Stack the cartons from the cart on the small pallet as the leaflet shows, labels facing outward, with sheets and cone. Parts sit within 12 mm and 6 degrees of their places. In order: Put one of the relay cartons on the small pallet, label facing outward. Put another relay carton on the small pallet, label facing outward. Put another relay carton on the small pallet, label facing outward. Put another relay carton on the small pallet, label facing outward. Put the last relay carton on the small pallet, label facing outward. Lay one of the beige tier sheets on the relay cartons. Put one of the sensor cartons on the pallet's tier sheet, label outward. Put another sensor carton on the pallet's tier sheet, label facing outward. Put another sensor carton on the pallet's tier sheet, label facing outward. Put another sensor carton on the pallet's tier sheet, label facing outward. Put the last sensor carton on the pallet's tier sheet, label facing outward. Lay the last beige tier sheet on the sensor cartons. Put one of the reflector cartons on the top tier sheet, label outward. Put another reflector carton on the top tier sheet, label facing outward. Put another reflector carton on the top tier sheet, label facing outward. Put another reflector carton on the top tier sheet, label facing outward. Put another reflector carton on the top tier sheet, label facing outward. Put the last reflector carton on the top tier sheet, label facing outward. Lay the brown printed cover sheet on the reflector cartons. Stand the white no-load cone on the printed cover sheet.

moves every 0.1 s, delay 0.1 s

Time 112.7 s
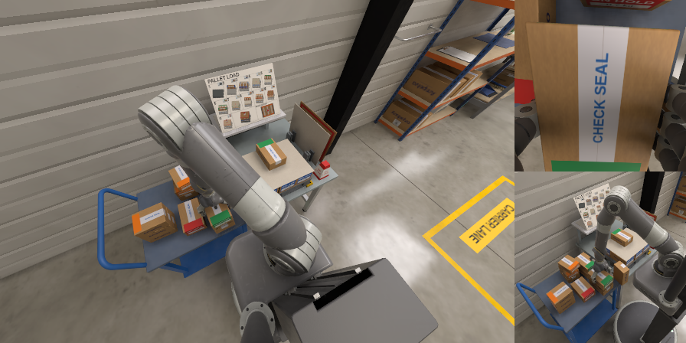C556 R443720338500600499588500548109t500431676i530563679m500563678r470563678e460557314

hold
hold
hold
R501493500
R501487500
R500477499
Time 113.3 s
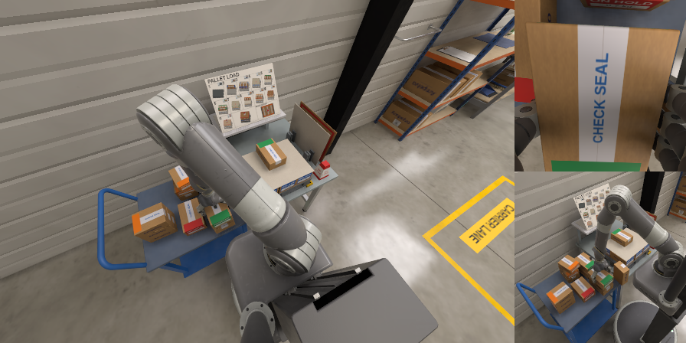C556 R444718338500600499588500547109t500431676i530563679m500563678r470563678e461555312

R500468500500499500500
R501458501500498500500
R503453503500496500500e527472476
R505455508500490500500e530475484
R508462513500482500500e528482491
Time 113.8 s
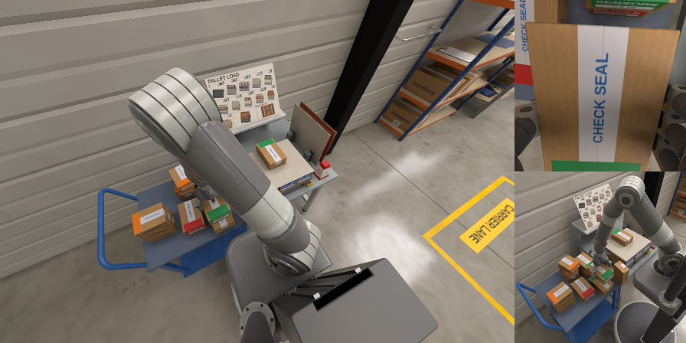C556 R444700339499600500586501551109t500431676i530563679m500563678r470563678e470543302

R512473519500474500500e525488503
R516483523500468499500e521494512
R517491526500464499500
R518497527500463500500
R518499527500462500500
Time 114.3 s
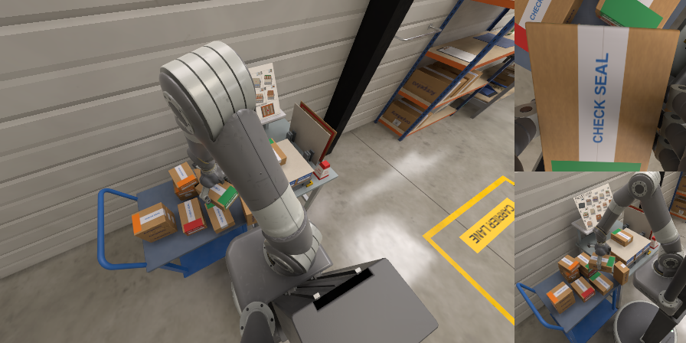C556 R451688349500600500550500587109t500431676i530563679m500563678r470563678e483537304

R518498527500462500500
R518498527500463500500
R519498527500463500500
R519498527500463500500
R518498527500463500500
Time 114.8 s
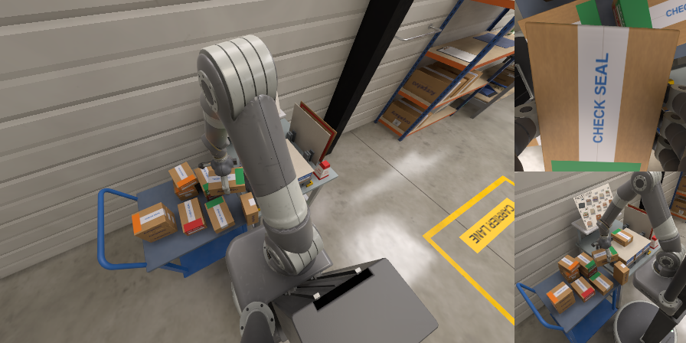C556 R461688364500600500479500598109t500431676i530563679m500563678r470563678e492538316

R518498526500463500500
R518498527500462500500
R518498527500462500500
R518498527500463500500
R518498526500463500500
